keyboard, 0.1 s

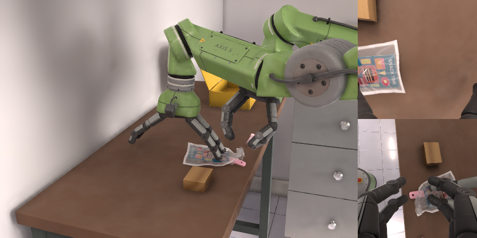R 123 325 744, -40 84 -36, -87 -22 44, 36, tips 18 -26 147, 18 26 147, -18 26 146, -18 -26 146. L -19 380 806, -10 99 -1, -96 -10 27, 126, tips 18 101 127, 18 -102 129, -18 -104 128, -18 102 129. Base. Camera 1175, -1 35 94, 100 3 0

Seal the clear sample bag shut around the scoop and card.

R> f3 x4 thumb 0 3 0 index 0 -3 0 middle 0 -3 0 ring 0 3 0
